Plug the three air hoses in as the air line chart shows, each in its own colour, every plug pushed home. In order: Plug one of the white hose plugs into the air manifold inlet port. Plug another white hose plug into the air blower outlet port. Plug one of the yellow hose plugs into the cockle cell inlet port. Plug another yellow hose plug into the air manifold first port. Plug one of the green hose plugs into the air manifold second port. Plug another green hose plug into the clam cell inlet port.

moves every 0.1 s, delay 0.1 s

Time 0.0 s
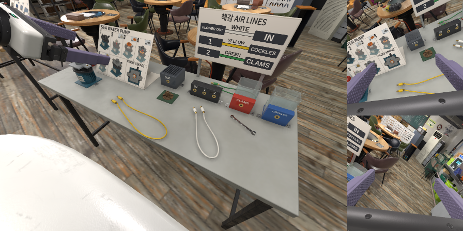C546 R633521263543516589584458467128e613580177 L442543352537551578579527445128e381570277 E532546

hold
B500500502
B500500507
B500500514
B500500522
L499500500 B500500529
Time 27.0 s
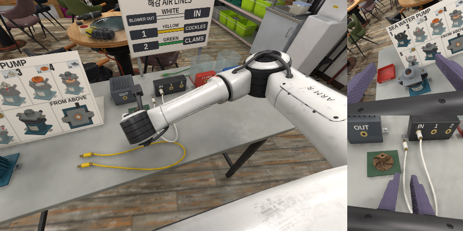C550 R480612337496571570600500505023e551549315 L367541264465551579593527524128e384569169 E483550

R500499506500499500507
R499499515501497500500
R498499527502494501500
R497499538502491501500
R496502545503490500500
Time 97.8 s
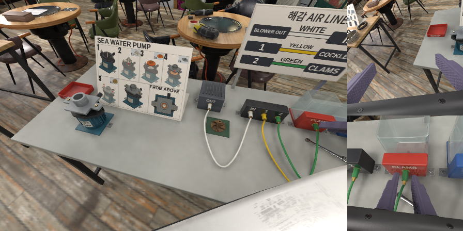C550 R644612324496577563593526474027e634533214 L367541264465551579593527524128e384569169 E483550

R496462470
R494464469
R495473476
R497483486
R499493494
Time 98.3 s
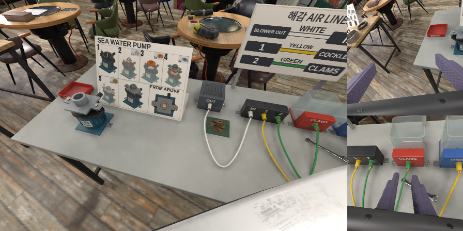C550 R642594309497577563593526474027e625527196 L367541264465551579593527524128e384569170 E483550

hold
R500500500
hold
hold
hold
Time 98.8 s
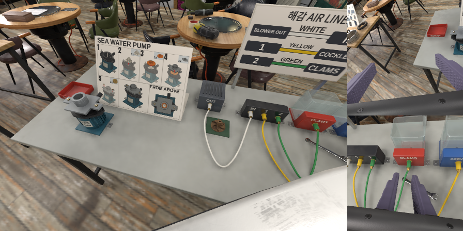C550 R642593308496578563593526474027e624527195 L367541264465551579593527524128e384569169 E483550

hold
hold
hold
hold
hold
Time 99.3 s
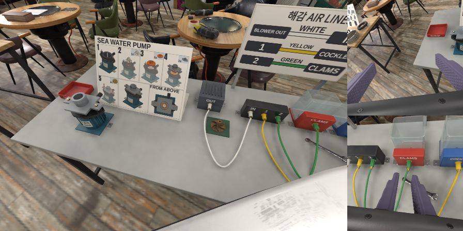C550 R642593308496578563593526474027e624527195 L367541264465551579593527524128e384569169 E483550

done
